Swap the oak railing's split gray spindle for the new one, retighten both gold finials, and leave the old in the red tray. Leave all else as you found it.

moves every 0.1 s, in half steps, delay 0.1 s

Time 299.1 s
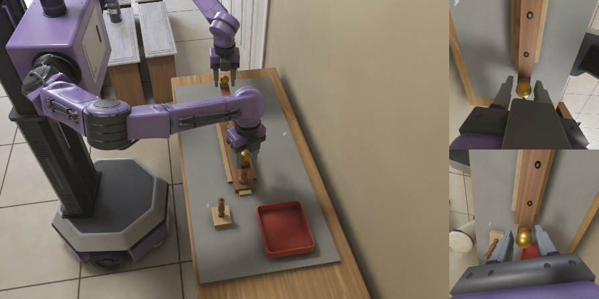C548 R514712430500600500591500541046e440639395 L500712517500600500400500506046e455644586

R500500500500656500500 L500500500500656500500
R500500500500656500500 L500500500500656500500
R500498500500656500500 L500498500500656500500
R500500500500656500500 L500498500500656500500
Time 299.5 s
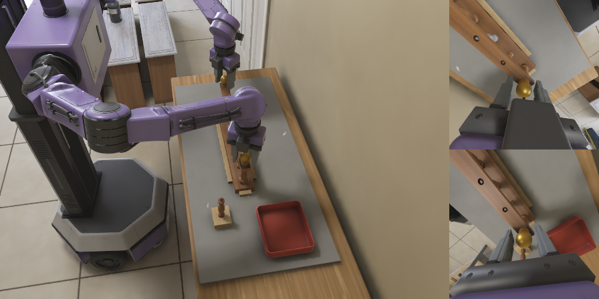C548 R514712430500600500591500460046e440641395 L501712517500600500437500578046e455642585

R500500500500656500500 L500500500500656500500
R500502500500656500500 L500500500500656500500
R498500501500656500500 L500500500500656500500
R498500501500656500500 L500500500500654500500
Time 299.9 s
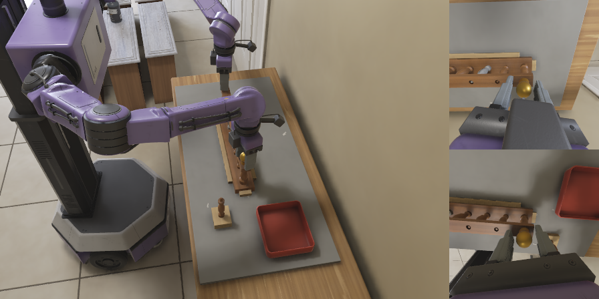C548 R514712430500600500531500405046e440642394 L501712517500600500516500599046e455640585

R498498501500656500500 L500500500500654500500
R500500500501656502500 L500500500500656500500
R500500500501656502500 L500500500500656500500
R500500500501656502500 L498500501500656500500
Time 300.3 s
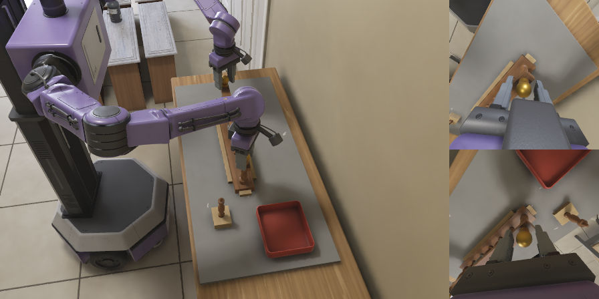C548 R514712430500600500450500413046e439643394 L501712517500600500584499555046e455639584

R500500500500654500500e500514496 L498500501500656500500
R500500500500656500500 L500498500500656500500
R500500500500656500500 L500498500500656500500
R500500500501648502500 L500500500501648502500
